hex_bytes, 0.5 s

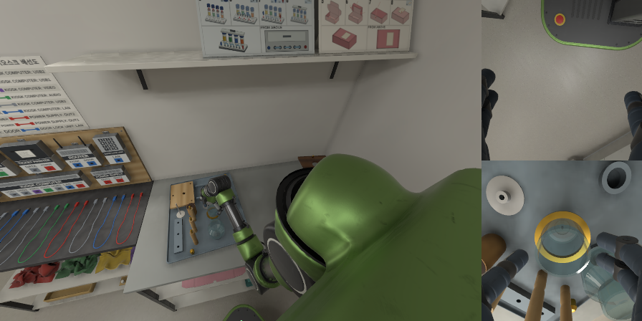R -151 742 477, 0 100 0, 89 0 -46, 69, tips 0 -44 145, 12 43 147, -12 43 146. L -183 874 -216, -9 99 8, 72 13 -68, 126, tips 0 75 145, 12 -74 147, -12 -74 147. Base. Head -47 41. Camera 1616, 0 65 76, 100 0 0

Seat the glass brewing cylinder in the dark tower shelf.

7FB805831800800800858800872807800797808800797801800800800800800800000800800800800800800800800800800800800800800
